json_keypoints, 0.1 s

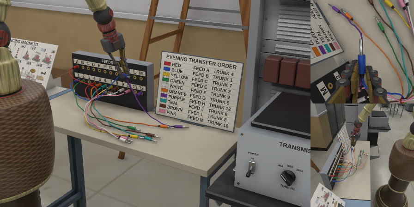R 633 -7 237, 25 -14 -96, -90 34 -29, 12. Base. Camera -638 -1324 803, 70 62 -36, 66 -75 -1
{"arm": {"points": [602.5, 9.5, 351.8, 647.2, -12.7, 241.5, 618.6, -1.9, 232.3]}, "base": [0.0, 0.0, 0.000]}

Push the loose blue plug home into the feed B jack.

{"arm": {"points": [584.6, 17.0, 349.2, 639.6, -7.7, 245.0, 622.7, -1.5, 236.4]}, "base": [-0.1, 0.2, 0.001]}
